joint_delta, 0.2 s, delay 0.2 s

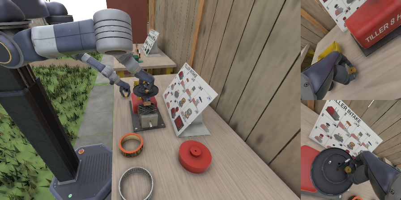R joints 14 96 -114 97 53 -70 105, 503 -29 218, 0 0 -100, 99 -13 0, 5, tips 11 32 123, 16 62 124, 6 43 66, -10 41 58, -21 40 53. L joints 97 50 -135 101 4 -39 54, 381 267 17, 0 0 -100, -100 0 0, 8, tips 15 -31 124, 16 -63 125, 7 -44 66, -10 -41 58, -21 -40 53. Torso joints 633. Base. Camera 380 -687 606, 18 81 -56, 98 -20 1

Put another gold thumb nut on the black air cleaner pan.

R393458541378591293704495t511515495i501491497m500501497r500501498l500501498 L498500501496502503499492t502481494i503519493m500499497r499499498l500499498 T501 B500500500
